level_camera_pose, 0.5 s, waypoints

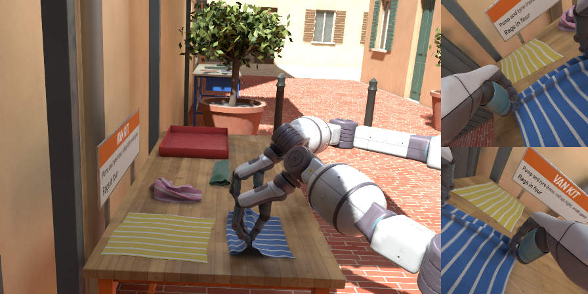R 107 550 1374, -5 100 0, -100 -5 0, 0, tips 22 51 152, 30 69 154, 6 66 153. L 106 551 1139, -6 100 -1, 100 6 -1, 0, tips 22 -52 152, 30 -70 155, 6 -66 153. Base. Camera 1459, 1 26 97, 100 -4 0
R527638593495600500400495500000t500500500i500500500m500500500 L527638535494600499600506499000t500500500i500500500m500500500 B500500500

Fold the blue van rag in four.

R527633594494600500400494500000t501513495i500489496m500498499 L527633535494600499600506499000t501487495i500512496m500502499
